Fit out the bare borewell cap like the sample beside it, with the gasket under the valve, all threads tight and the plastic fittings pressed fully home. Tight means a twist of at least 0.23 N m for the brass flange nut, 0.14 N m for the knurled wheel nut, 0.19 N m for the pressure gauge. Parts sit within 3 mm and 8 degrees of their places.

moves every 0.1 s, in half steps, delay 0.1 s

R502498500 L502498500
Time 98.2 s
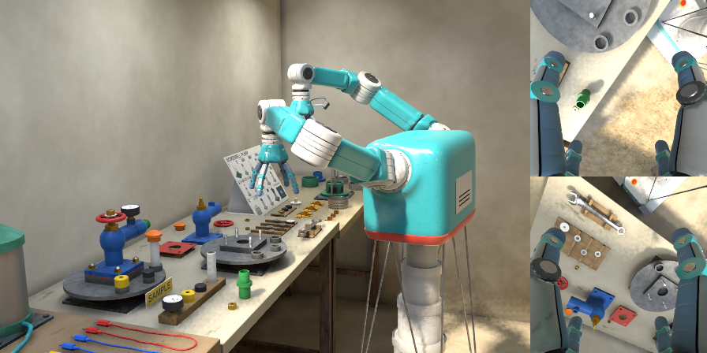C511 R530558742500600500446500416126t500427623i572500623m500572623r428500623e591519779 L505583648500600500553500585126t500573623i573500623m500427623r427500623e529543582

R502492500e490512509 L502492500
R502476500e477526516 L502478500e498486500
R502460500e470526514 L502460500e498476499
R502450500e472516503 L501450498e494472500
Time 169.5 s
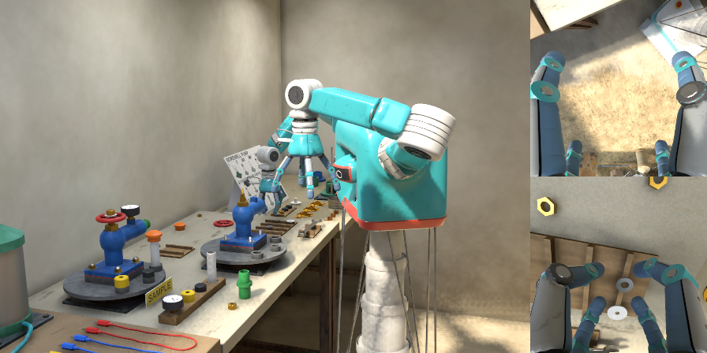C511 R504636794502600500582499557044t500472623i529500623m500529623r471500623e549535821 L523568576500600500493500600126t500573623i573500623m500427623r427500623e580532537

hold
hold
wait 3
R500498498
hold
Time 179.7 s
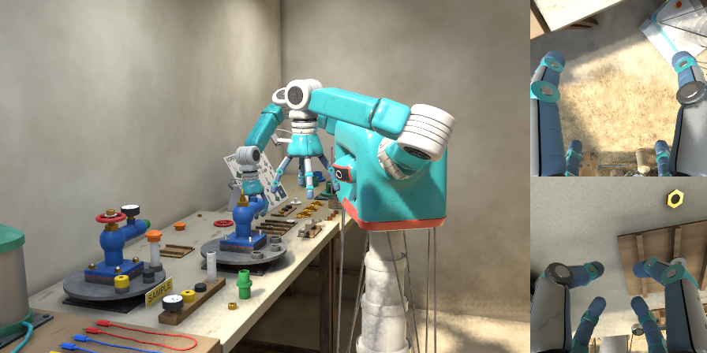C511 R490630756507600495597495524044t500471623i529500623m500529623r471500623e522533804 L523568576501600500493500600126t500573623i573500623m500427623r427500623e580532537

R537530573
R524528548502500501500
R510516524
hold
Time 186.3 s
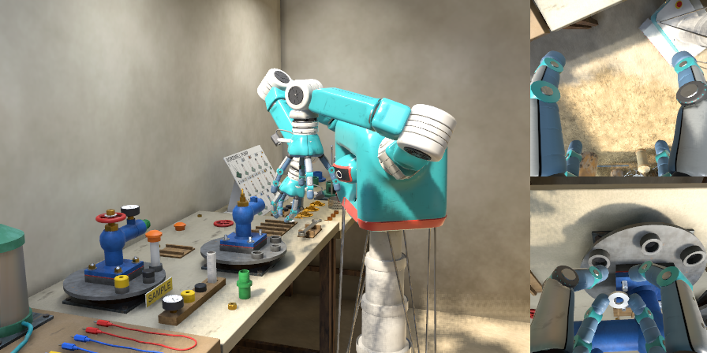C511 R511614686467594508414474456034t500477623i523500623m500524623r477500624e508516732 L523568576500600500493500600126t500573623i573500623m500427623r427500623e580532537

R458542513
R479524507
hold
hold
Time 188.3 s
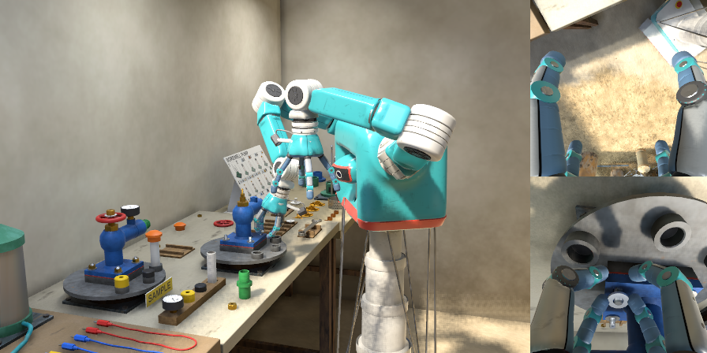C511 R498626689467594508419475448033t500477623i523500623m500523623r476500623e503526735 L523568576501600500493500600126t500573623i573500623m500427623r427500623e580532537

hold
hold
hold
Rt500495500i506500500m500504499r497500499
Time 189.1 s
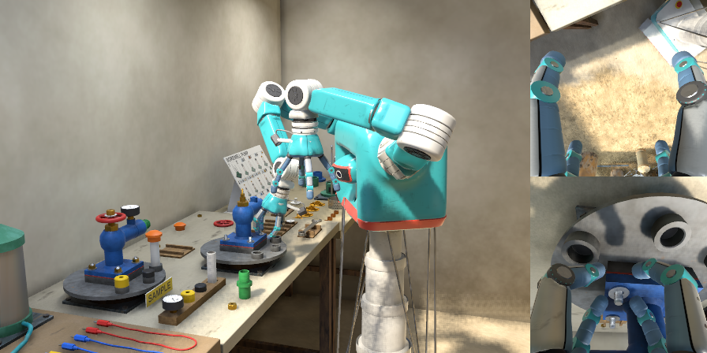C511 R498626689467594508418475448042t500472623i528500623m500527622r474500623e503526735 L523568576501600500493500600126t500573623i573500623m500427623r427500623e580532537

Rr499500501
hold
hold
R516480496
R529462493
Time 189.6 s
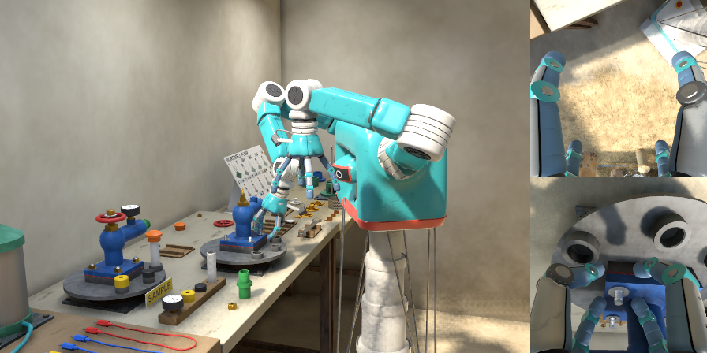C511 R498626689467594508418475448044t500472623i529500623m500529623r471500623e503526735 L523568576501600500493500600126t500573623i573500623m500427623r427500623e580532537

R535454491
R533460494
R522474497
hold
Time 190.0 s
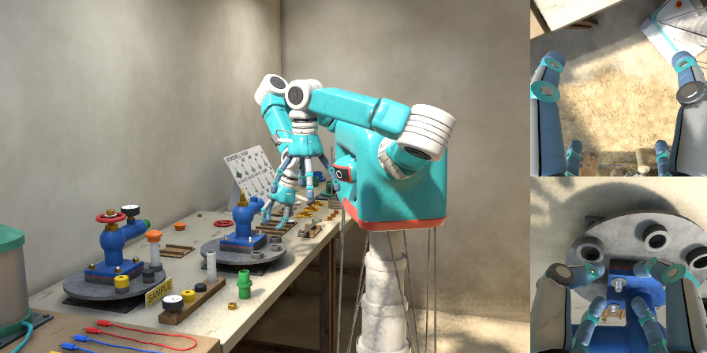C511 R505618687466594508419475448044t500472623i529500623m500529623r471500623e506520734 L523568576501600500493500600126t500573623i573500623m500427623r427500623e580532537

hold
hold
R500470500498506500500t500505500i492500500m500495500r506500500
R499436502496512499500i490500500e517456527
R498406515493522498500t500505500i496500500m500495500r506500500e525438551
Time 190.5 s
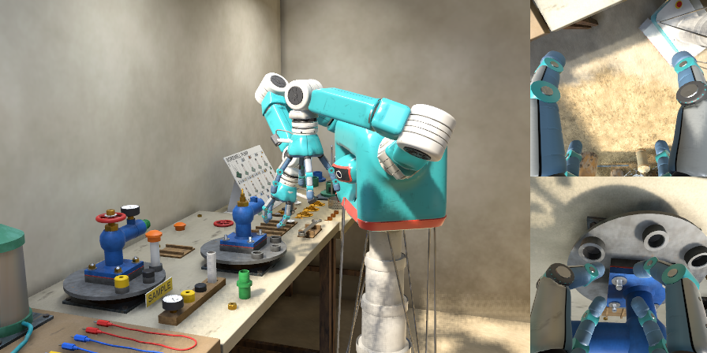C511 R505615687467594508418475449043t500472623i528500623m500528623r472500624e507517735 L522568576501600500493500600126t500573623i573500623m500427623r427500623e580532537

R496394532489530497500t500505500i495500500m500495500r506500500e529438575
R489412563486536495500t500504500m500495500e528452602
R482446593486538495500t500501500i498500500m500499500r503500499e524474620
R477488613486544495500t500506498i492500497m500492497r509500496e519500625
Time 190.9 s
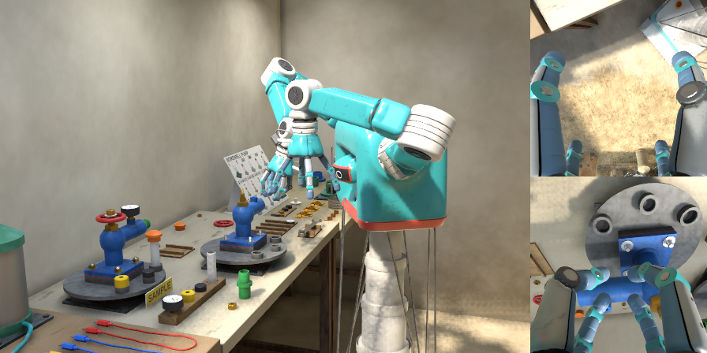C511 R504595694470595507409474469030t500479623i521500623m500522623r479500624e512505751 L523568576500600500493500600126t500573623i573500623m500427623r427500623e580533537

R476520619484548496500t500501500i499500500m500498500r501500500e517522624
R477540621484552494500e520536621
R477546621486554493500e529542614
R477548621486556493500e539542608
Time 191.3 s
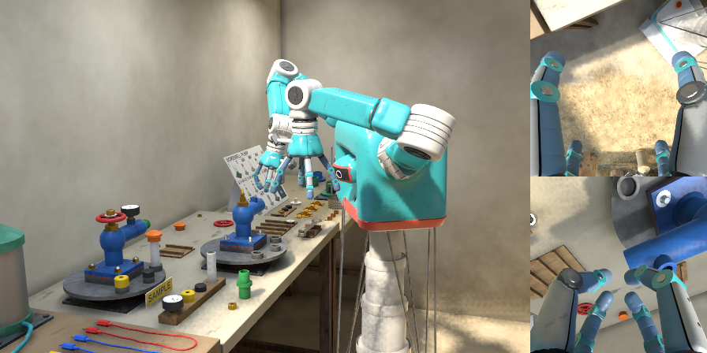C511 R499598719477597505403476506024t500481623i518500622m500519623r483500623e517508778 L523568576501600500493500600126t500573623i573500623m500427623r427500623e580532537

R476546619486558493500r499500500
R476546619488558493500
R476548619489558490500
R474546620490556492500
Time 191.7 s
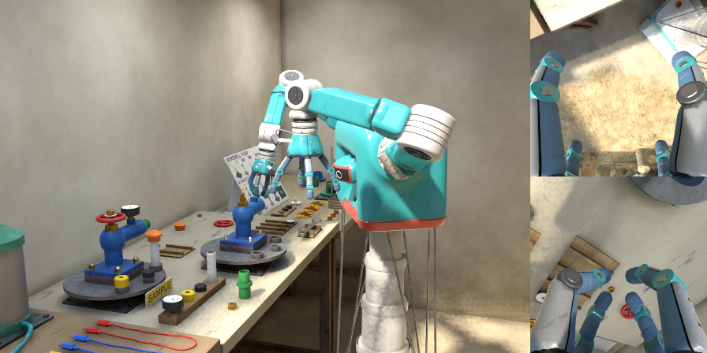C511 R494609745484599503414485548026t500481623i519500623m500520623r481500623e526518800 L523568576501600500492500600126t500573623i573500623m500427623r427500623e580533537

R476546619492556492500
R478546619494554491500
R476546617494550491500
R474548620494546493500
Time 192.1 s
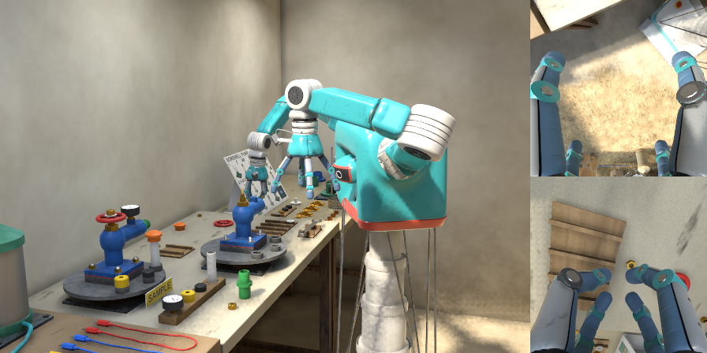C511 R488621774493600501444495583026t500481623i519500623m500520623r481500623e538529814 L523568576501600500493500600126t500573623i573500623m500427623r427500623e580533537

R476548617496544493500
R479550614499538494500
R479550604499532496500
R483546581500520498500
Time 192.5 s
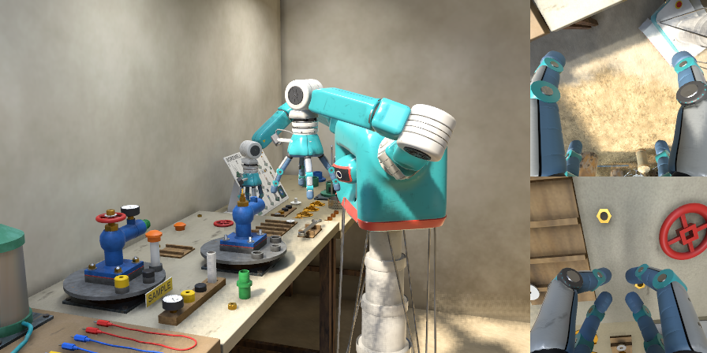C511 R484631797498600499469500595026t500481623i519500623m500520623r481500623e539534817 L523568576500600500493500600126t500573623i573500623m500427623r427500623e580533537

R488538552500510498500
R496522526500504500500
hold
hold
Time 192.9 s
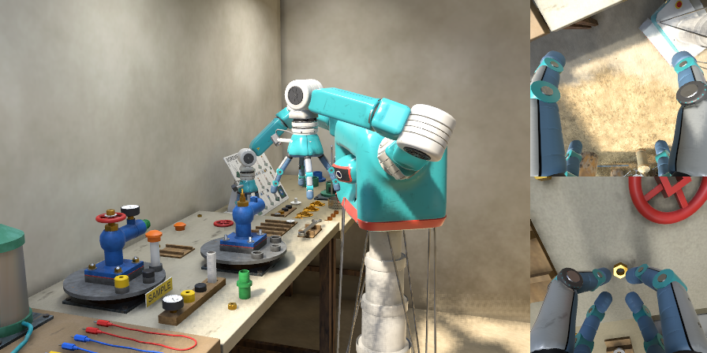C511 R481640809499600499479501598026t500481623i519500623m500520623r481500623e536539817 L523568576501600500492500600126t500573623i573500623m500427623r427500623e580533537

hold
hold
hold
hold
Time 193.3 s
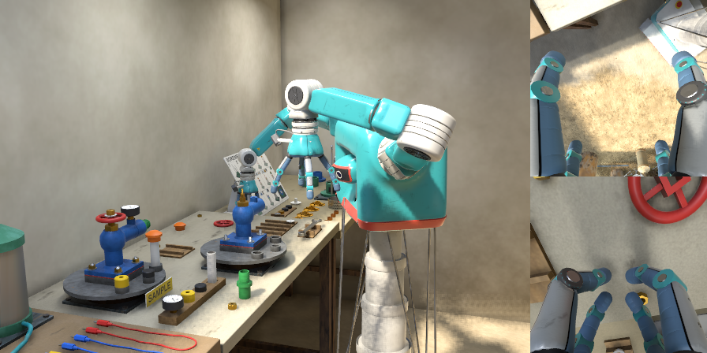C511 R481639809499600499479501598026t500481623i519500623m500520623r481500623e536539817 L523568576501600500493500600126t500573623i573500623m500427623r427500623e580533537

hold
R502480508500488500500
R503464514502476500500
R505458513502472500500
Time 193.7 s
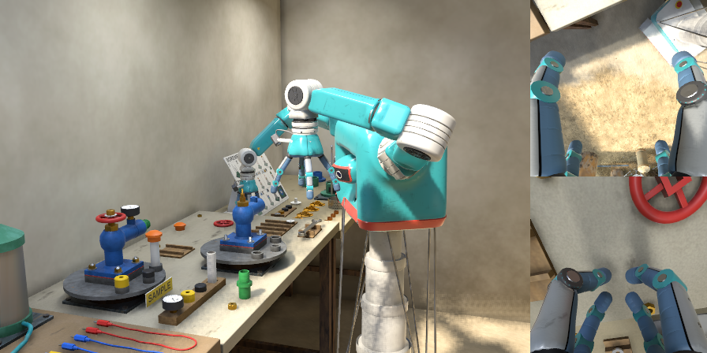C511 R481638810499600499476501597026t500481623i519500623m500520623r481500623e537539817 L522568576501600500493500600126t500573623i573500623m500427623r427500623e580533537

R505462511501476498500
R502476508501486498500
R501490504502494500500
hold
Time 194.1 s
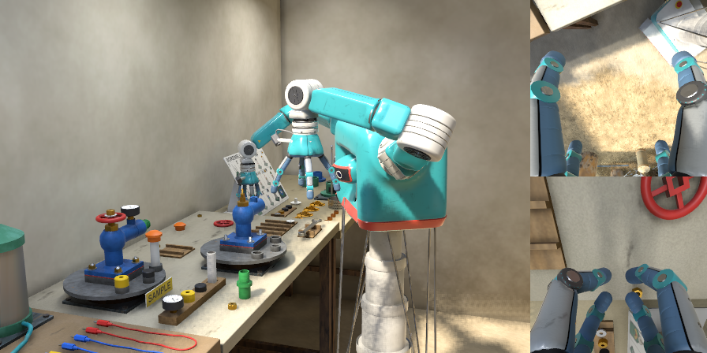C511 R482631812500600500460500592026t500481623i519500623m500520623r481500623e541536818 L523568576501600500493500600126t500573623i573500623m500427623r427500623e580533537

hold
R500504523498504500500
R500512548498508500500e494508500
R499520568498512500500
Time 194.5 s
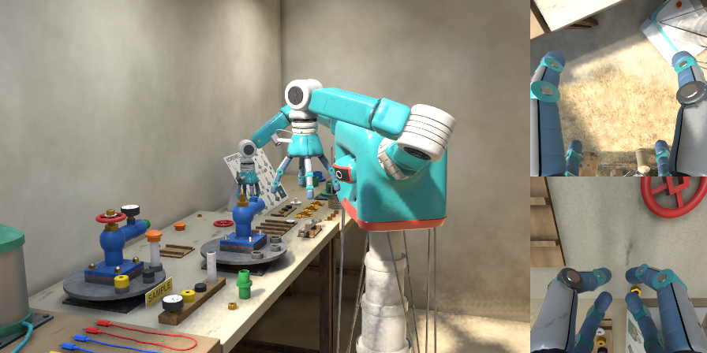C511 R481631814500600500460500592026t500481623i519500623m500520623r481500623e541537818 L523568576501600500493500600126t500573623i573500623m500427623r427500623e580533537

R496526575499512502500
R500530564499508502500
R501528543498504500500
R499516521500502500500
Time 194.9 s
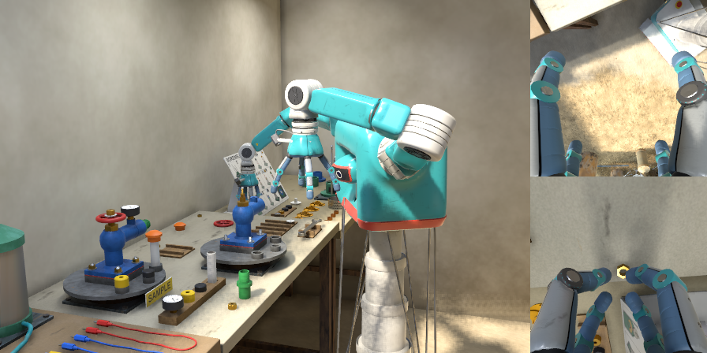C511 R481637828499600498467501595026t500481623i519500623m500520623r481500623e539541818 L523568576501600500493500600126t500573623i573500623m500427623r427500623e580532537

hold
hold
hold
R497506488
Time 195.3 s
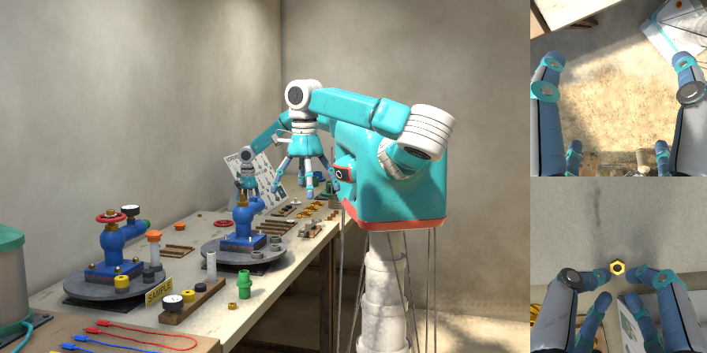C511 R481639831500600498468501595026t500481623i519500623m500520623r481500623e538543818 L523568576501600500492500600126t500573623i573500623m500427623r427500623e580532537

R492514477
R491518473500498500500
R492516477
R495508487
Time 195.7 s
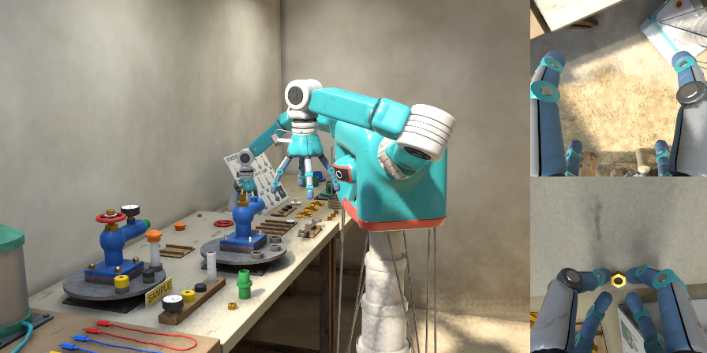C511 R479642827499600498468501595026t500481623i519500623m500520623r481500623e536544817 L523568576501600500493500600126t500573623i573500623m500427623r427500623e580532537

hold
hold
hold
R502502500
R502506500
